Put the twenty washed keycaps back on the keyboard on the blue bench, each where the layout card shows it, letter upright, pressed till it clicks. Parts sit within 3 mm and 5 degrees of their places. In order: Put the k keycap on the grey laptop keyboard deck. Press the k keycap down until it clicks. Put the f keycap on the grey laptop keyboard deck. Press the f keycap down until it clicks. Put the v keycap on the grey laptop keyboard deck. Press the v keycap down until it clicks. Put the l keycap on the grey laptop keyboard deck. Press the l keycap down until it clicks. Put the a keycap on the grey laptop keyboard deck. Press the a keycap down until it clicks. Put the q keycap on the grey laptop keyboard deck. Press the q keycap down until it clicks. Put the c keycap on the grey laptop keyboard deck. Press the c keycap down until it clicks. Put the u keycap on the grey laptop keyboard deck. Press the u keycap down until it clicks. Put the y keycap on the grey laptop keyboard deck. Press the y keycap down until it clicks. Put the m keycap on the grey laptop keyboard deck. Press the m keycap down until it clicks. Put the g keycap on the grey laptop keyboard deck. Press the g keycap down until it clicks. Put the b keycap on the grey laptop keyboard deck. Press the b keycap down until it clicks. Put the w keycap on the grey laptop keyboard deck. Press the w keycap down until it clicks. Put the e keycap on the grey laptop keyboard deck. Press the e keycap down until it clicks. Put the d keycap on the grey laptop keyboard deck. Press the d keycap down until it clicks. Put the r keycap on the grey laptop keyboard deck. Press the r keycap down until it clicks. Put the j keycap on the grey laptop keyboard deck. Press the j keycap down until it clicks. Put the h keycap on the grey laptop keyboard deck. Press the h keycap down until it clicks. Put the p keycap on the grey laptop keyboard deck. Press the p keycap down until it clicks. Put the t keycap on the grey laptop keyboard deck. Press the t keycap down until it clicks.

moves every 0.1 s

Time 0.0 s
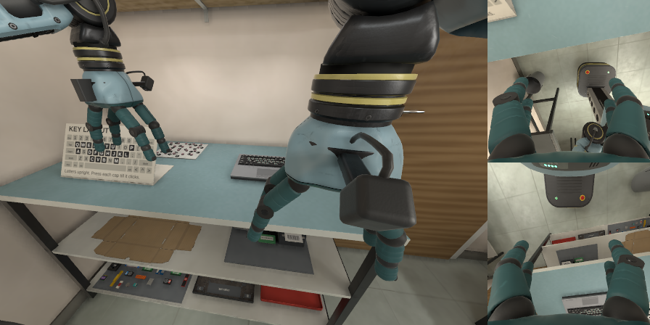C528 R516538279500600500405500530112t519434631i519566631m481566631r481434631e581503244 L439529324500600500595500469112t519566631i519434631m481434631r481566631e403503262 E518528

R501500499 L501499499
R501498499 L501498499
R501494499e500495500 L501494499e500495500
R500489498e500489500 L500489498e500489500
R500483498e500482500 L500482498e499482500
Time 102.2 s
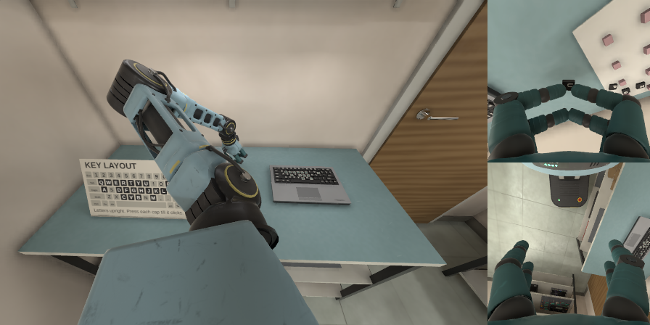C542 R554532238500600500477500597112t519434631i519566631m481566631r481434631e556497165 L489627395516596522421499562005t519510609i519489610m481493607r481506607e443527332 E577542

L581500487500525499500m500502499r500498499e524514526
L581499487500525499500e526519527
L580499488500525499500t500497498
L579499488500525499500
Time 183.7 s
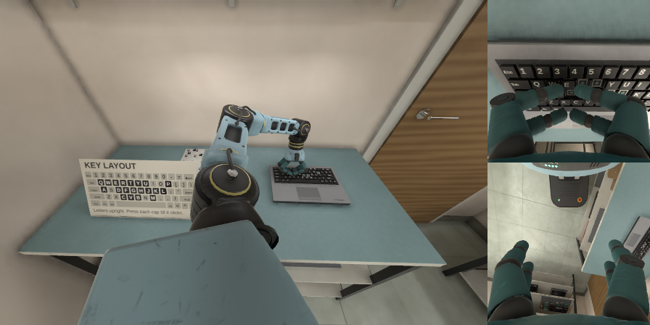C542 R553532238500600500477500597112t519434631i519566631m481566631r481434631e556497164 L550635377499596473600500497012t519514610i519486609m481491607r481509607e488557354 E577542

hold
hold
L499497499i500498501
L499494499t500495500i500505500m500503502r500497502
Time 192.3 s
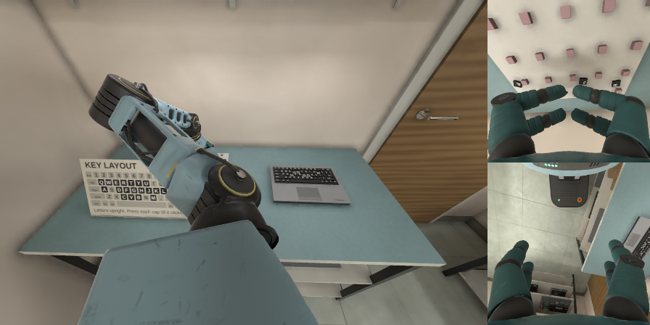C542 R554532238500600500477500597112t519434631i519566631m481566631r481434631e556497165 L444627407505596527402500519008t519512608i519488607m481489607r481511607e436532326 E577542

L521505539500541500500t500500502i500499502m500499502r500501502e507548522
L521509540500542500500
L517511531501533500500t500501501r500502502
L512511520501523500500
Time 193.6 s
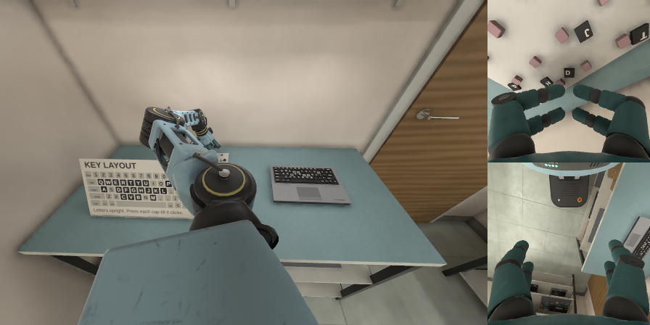C542 R554532238500600500477500597112t519434631i519566631m481566631r481434631e556497164 L452633421518596521425500566009t519513609i519488609m481487609r481512609e444552338 E577542

L500517499
L499513499
L499508499
Lt500495500i500505500m500505500r500495500
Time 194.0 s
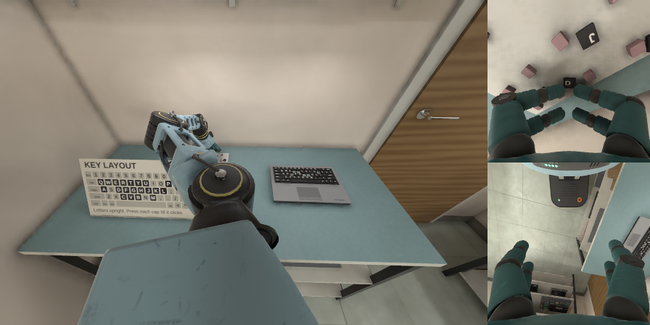C542 R554532238500600500477500597112t519434631i519566631m481566631r481434631e556497164 L452639421518596521425500566009t519513609i519488609m481487609r481512609e445555339 E577542

hold
Lt500499500i500501500m500505500r500495500
Lt500501500m500505500r500495500
Lt500498498i500502498m500501499r500499499
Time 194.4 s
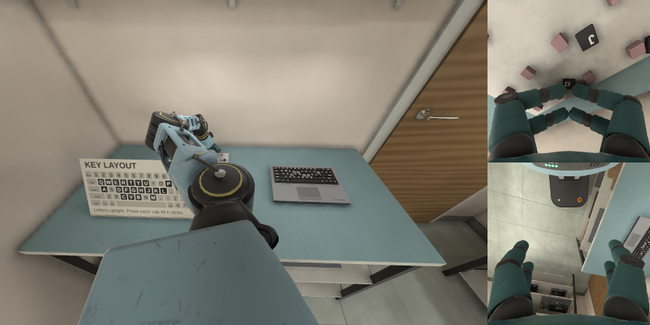C542 R554532238500600500477500597112t519434631i519566631m481566631r481434631e556497165 L452639421518596521425500566006t519511609i519489609m481493609r481507609e445555339 E577542

Lt500496498i500505497m500502497r500498497
Li500506497m500503497r500497497
Lt500496498m500503497r500497497
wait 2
L500495499
L501490498
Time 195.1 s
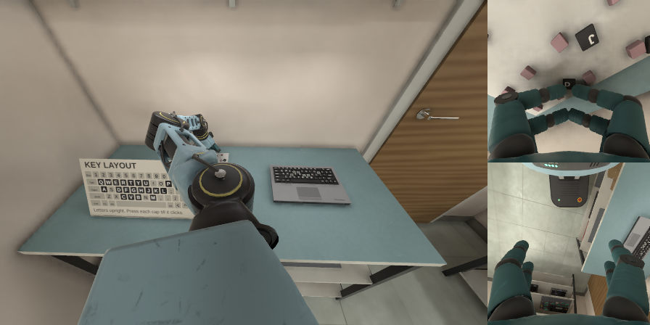C542 R554532238500600500477500597112t519434631i519566631m481566631r481434631e556497164 L452639421518596521425500566006t519511609i519489610m481494607r481506607e445555339 E577542

L505484496500503499500
L513480493500508499500
L528477486500518500500
L544477479501528500500e491485492
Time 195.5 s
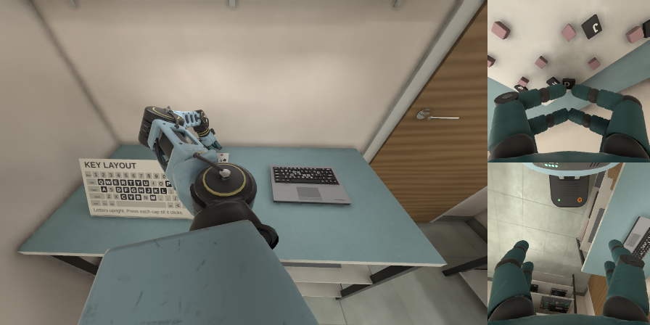C542 R554532238500600500477500597112t519434631i519566631m481566631r481434631e556497164 L456633419520596519431500572005t519511609i519489610m481494607r481506607e443550337 E577542

L560479471500539500500e494488494
L570483466500546499500e498494498
L575489463500551499500e505497504
L577494462500552499500e511503510
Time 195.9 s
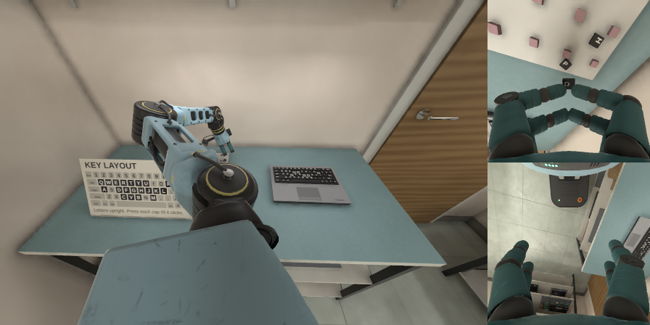C542 R554532238500600500477500597112t519434631i519566631m481566631r481434631e556497164 L479627408526596508475499597005t519511609i519489610m481494607r481506607e442547336 E577542

L576498461499552499500
L575499460499552500500
L573499461499552500500
L571499461499552499500i500507495
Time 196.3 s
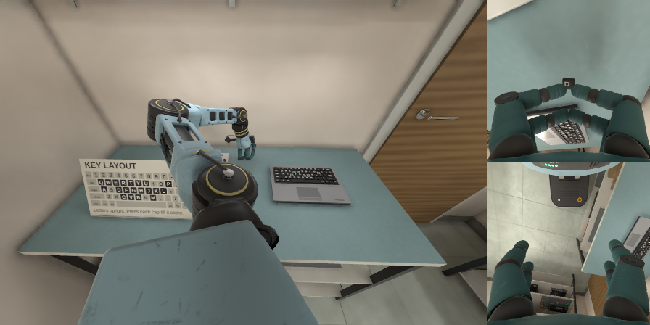C542 R554532238500600500477500597112t519434631i519566631m481566631r481434631e556497164 L505627395525596490537500593005t519510609i519489610m481494607r481506607e449548342 E577542

L569499462499552499500t500497499i500505496m500501500r500499500
L568499463500552499500t500498499
L567499464500552500500
L565499466500551500500t500497498i500505496m500502499r500498499
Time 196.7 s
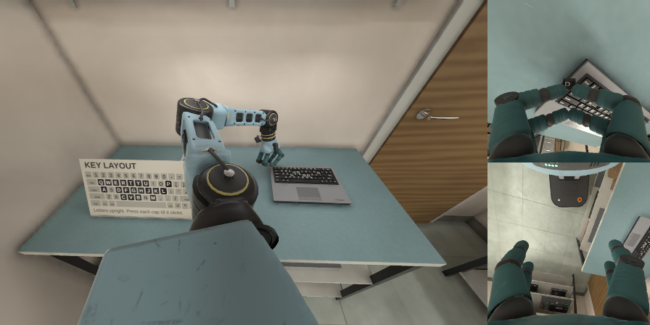C542 R554532238500600500477500597112t519434631i519566631m481566631r481434631e556497164 L529627382514596477585500552005t519511610i519490609m481493608r481507608e464550350 E577542

L559502470500546499500i500506496m500502498r500498498
L551506474500539499500t500496497m500503498r500497498
L536509481500528499500
L523510488500518500500
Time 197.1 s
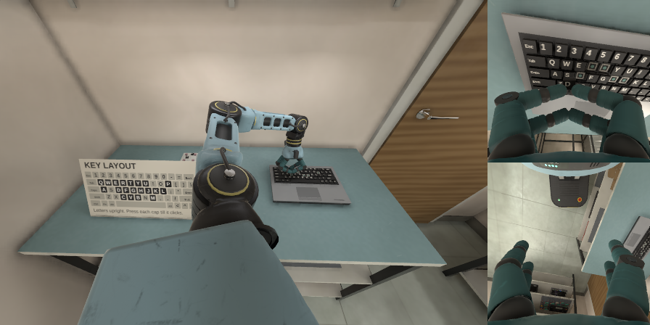C542 R554532238500600500477500597112t519434631i519566631m481566631r481434631e556497164 L548629373501596472600500505005t519511610i519490609m481494608r481506608e482554354 E577542

L511510494500509499500
L504508497t500497498i500505497m500501499r500499499
L500505499i500504498m500499500r500501500
L499502499501500500500
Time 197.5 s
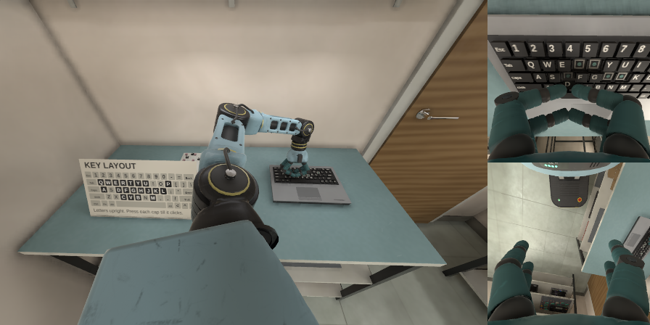C542 R553532238500600500477500597112t519434631i519566631m481566631r481434631e556497164 L551632372499596472600500496005t519511610i519490610m481493608r481507608e486556354 E577542

hold
Li500504497m500501499r500499499
hold
hold
hold
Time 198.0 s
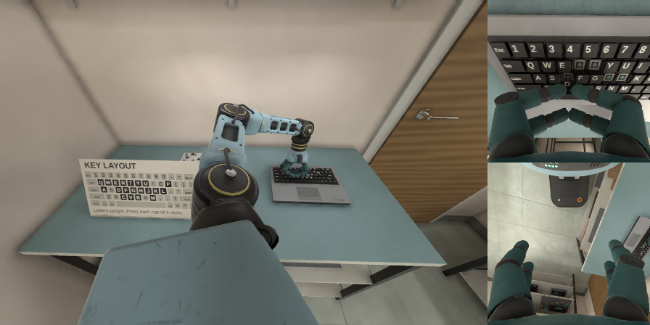C542 R553532238500600500477500597112t519434631i519566631m481566631r481434631e556497164 L551632372499596473600500496005t519511610i519489610m481493608r481507608e486556354 E577542

hold
L498498499
hold
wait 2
L499503499i500505496m500502499r500498499
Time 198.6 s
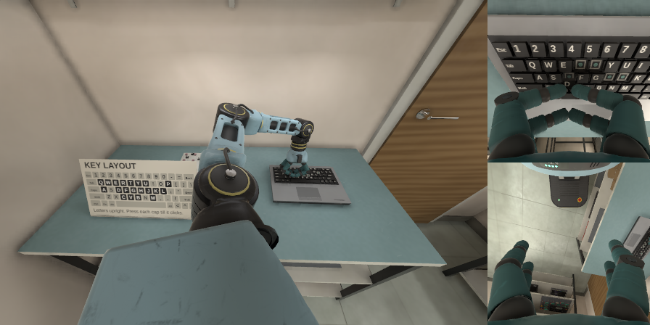C542 R553532238500600500477500597112t519434631i519566631m481566631r481434631e556497164 L550632372499596473600500496005t519511610i519489610m481493608r481507608e485556354 E577542

L499507499t500496497i500507495m500503498r500497498
L499508499
L499505499t500497498i500505496
L499502499t500499500i500502499m500501500r500499500
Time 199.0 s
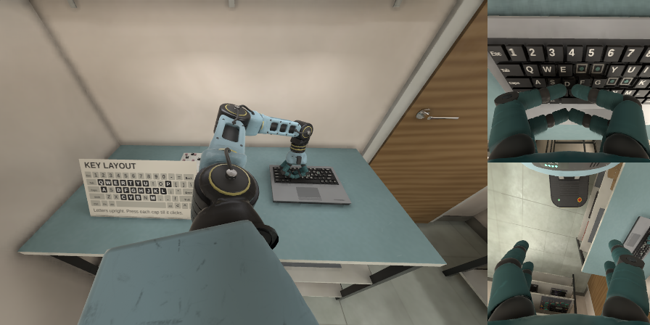C542 R553532238500600500477500597112t519434631i519566631m481566631r481434631e556497164 L550634372499596473600500496005t519511609i519489610m481494607r481506607e486556354 E577542

Lt500501500i500499500m500498500r500502500
L499500499t500503500i500496500m500496500r500504500
Lt500504500m500496500r500504500
Lt500503500m500495501r500505501
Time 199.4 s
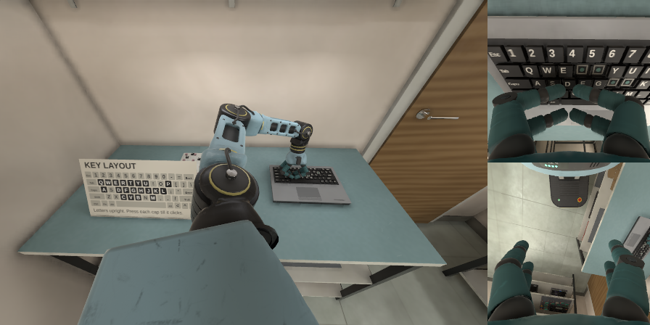C542 R553532238500600500477500597112t519434631i519566631m481566631r481434631e556497164 L550635372499596473600500496009t519513609i519488609m481491607r481509607e486556354 E577542

hold
Li500498501m500498500r500502500
L500499499i500497501r500501500
L500497499
L500494498t500495500i500504500m500504501r500496501
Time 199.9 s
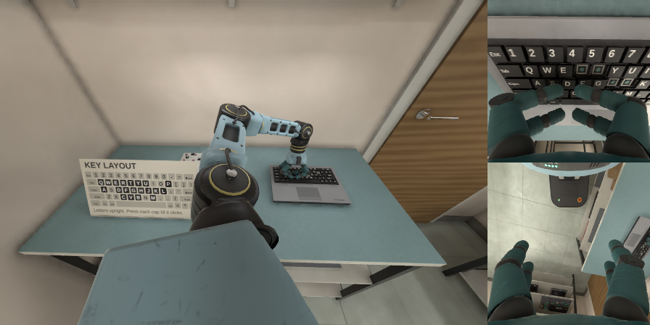C542 R554532238500600500477500597112t519434631i519566631m481566631r481434631e556497164 L550635372499596473600500496012t519514609i519486609m481488608r481512608e486556354 E577542

L499494498
Lt500495500r500496501
Lt500495500i500505500m500504501r500495501
Lt500495500i500505500m500505500r500495500
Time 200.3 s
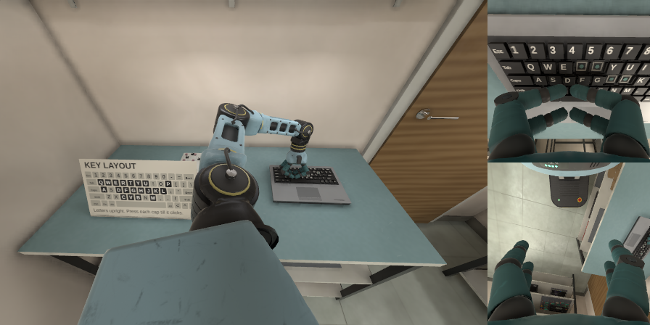C542 R553532238500600500477500597112t519434631i519566631m481566631r481434631e556497164 L550633372499596473600500496004t519509609i519490609m481491609r481509609e486556354 E577542

Li500505500
Lt500499499i500502499m500502499r500498499
L499500498t500498498i500503498m500503498r500496498
L499501498r500496497
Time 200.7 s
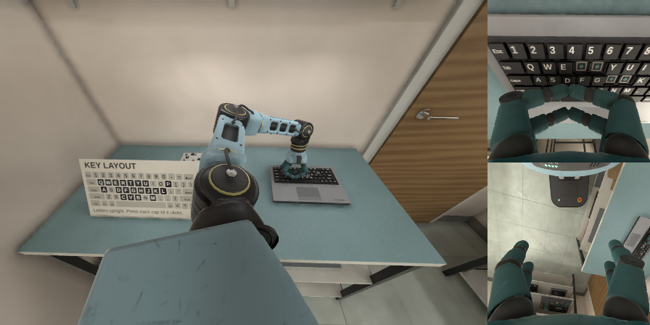C542 R553532238500600500477500597112t519434631i519566631m481566631r481434631e556497164 L550633372499596473600500496000t519506609i519493609m481493610r481506610e486556354 E577542

L499503499
L500505499
L500507499t500498499
L499508499
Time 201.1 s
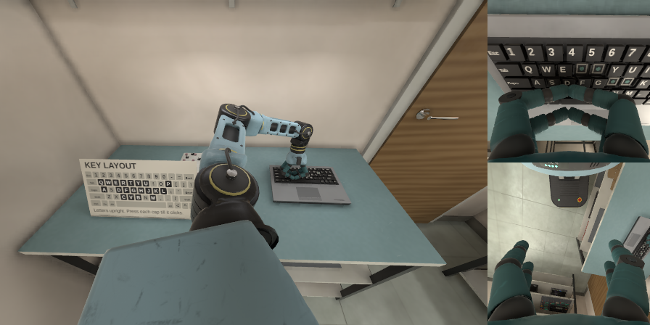C542 R554532238500600500477500597112t519434631i519566631m481566631r481434631e556497165 L551635372499596473600500496000t519505608i519493608m481493610r481506610e486556354 E577542

Lt500496498i500506496m500507495r500493495
L499506499t500493496i500510493m500511491r500489491
Lt500493495i500511492m500512490r500488490
Lt500493496i500511493
hold
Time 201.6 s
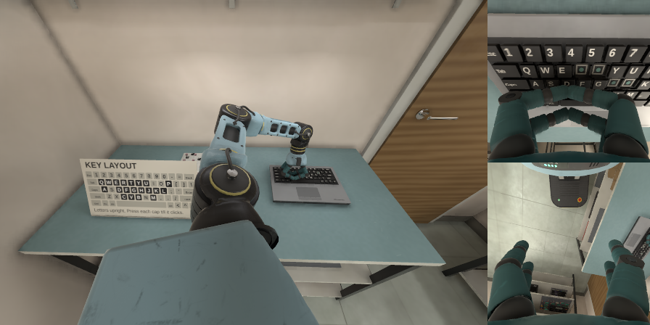C542 R554532239500600500477500597112t519434631i519566631m481566631r481434631e556497165 L551636372499596474600500496000t519504606i519494606m481494609r481505609e487557354 E577542

L499503499t500494497i500510494
L499495499
L498486500499499500500m500511491r500489491
L494479501499496500500t500497498i500506496m500507494r500494494
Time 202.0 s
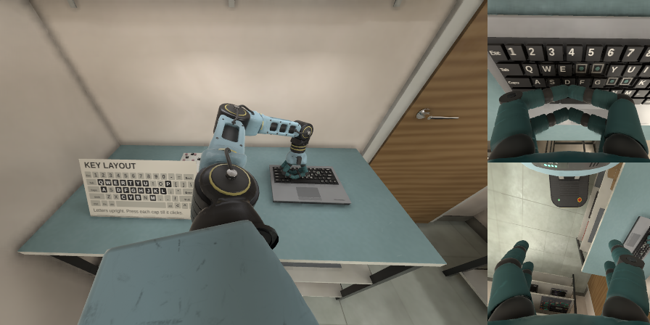C542 R554532238500600499477500597112t519434631i519566631m481566631r481434631e556497164 L550633372499596473600500497000t519504608i519494608m481494609r481505609e486556354 E577542

L488475502499490500500t500504500i500498499m500498498r500502498
L475479506500479500500t500509501i500493501m500492500r500508500
L462485511500467500500i500492501r500508500
Re500500500 L448492518499454500500t500506501m500494501r500507501e444491489
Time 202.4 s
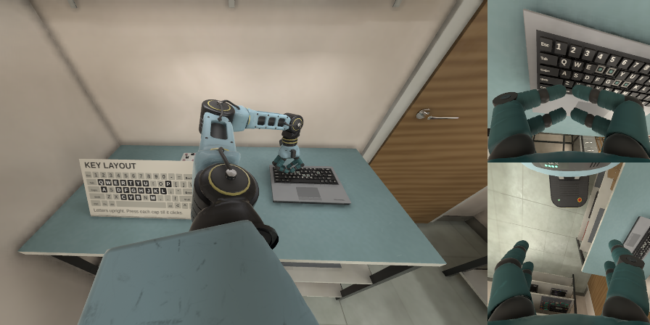C542 R553532238500600500477500597112t519434631i519566631m481566631r481434631e556497164 L541627375507596474597500525008t519512609i519488608m481488609r481511609e475553353 E577542

L439496523499446500500i500497501
L432499525499441499500
L429500526499440500500
L428499528499439500500e449490470
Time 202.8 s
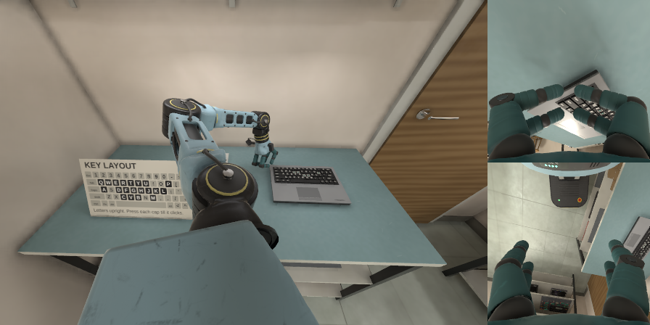C542 R554532238500600500477500597112t519434631i519566631m481566631r481434631e556497164 L521627383522596483564499577012t519514609i519486609m481486609r481514609e454549345 E577542

L427499530500439500500e456490469
L425499530500439500500e462490469
L423499531500440500500e470490473
L420499531500440500500e476488475
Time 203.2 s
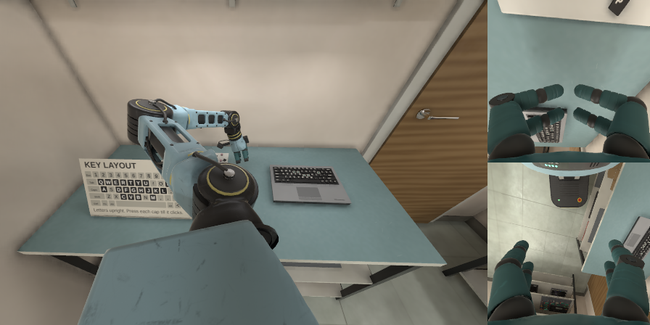C542 R554532238500600500477500597112t519434631i519566631m481566631r481434631e556497164 L492626396528596504485500599012t519514609i519486609m481486609r481514609e440545334 E577542

L419499530500439500500e482490480
L417500529500439501500
L417499528500439501500
L415499527500439501500
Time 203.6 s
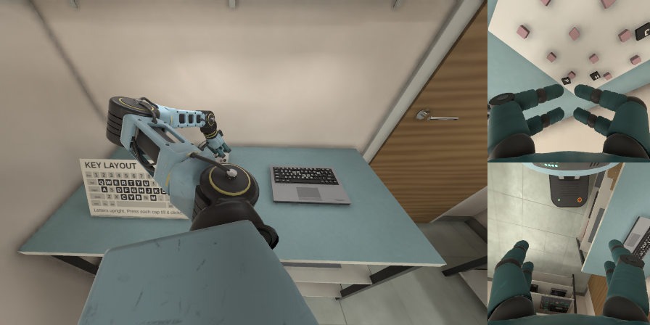C542 R554532238500600500477500597112t519434631i519566631m481566631r481434631e556497164 L463627407518596521422501563012t519514609i519486609m481486609r481514609e435542328 E577542

L415499526500440501500e502496500
L422499522501446501500
L433499518501453501500
L451499512501466501500
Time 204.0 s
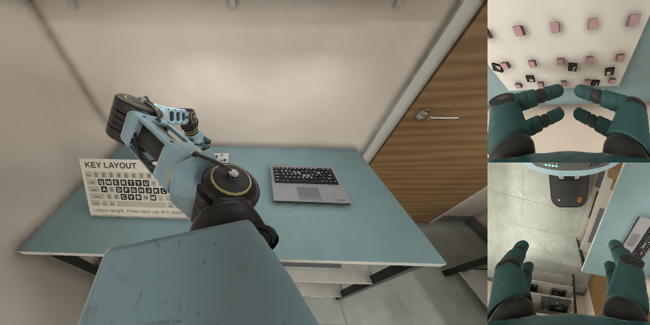C542 R554532238500600500477500597112t519434631i519566631m481566631r481434631e556497164 L436626414502596527400501503012t519514609i519486609m481486609r481514609e436541329 E577542

L469499508500478501500
L485499503500489501500
hold
hold
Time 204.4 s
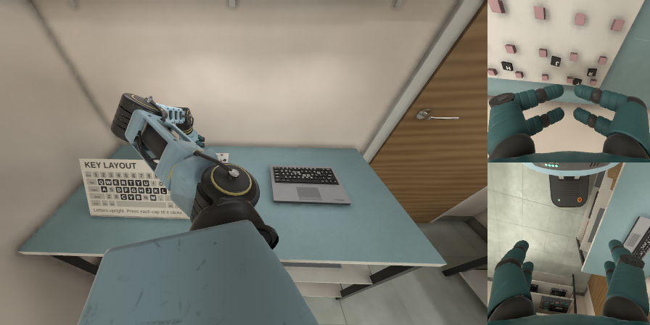C542 R554532238500600500477500597112t519434631i519566631m481566631r481434631e556497164 L430626416497596527401500489012t519514609i519486609m481486609r481514609e437542331 E577542

hold
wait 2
L501500499
hold
hold
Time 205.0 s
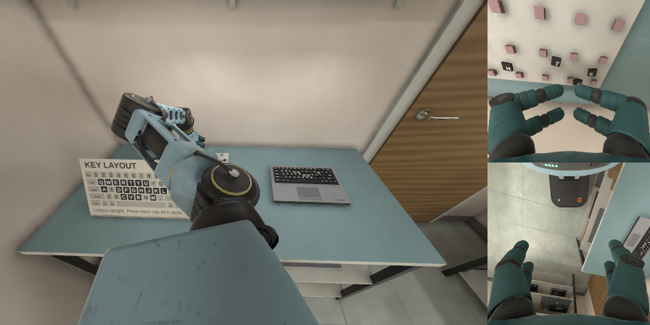C542 R554532238500600500477500597112t519434631i519566631m481566631r481434631e556497164 L430627416497596527401500489012t519514609i519486609m481486609r481514609e438541331 E577542

hold
B496502500
B486506500
L499500500 B475511500
